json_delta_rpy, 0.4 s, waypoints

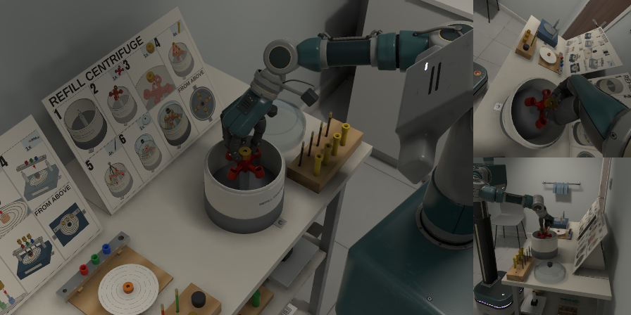R 551 -151 165, -1 0 -100, 10 100 0, 10, tips 16 30 124, 15 66 125, 7 43 73, -10 40 65, -21 39 59. Base. Camera -114 509 1169, 49 -47 -74, -68 -73 1

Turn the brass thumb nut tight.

{"arm": {"position": {"x": -0.3, "y": -0.4, "z": 0.6}, "rotation": {"roll": -0.2, "pitch": 0.0, "yaw": -28.6}, "grip": 0.00, "thumb": {"thumb_x": 0.3, "thumb_y": 11.8, "thumb_z": -2.9}, "index": {"index_x": 1.9, "index_y": -11.8, "index_z": -2.9}, "middle": {"middle_x": 0.0, "middle_y": 0.0, "middle_z": -4.2}, "ring": {"ring_x": 0.0, "ring_y": 0.0, "ring_z": -4.3}, "little": {"little_x": 1.4, "little_y": 0.5, "little_z": -3.7}}, "base": {"forward": 0.0, "left": -0.2, "turn_left": 0.0}}
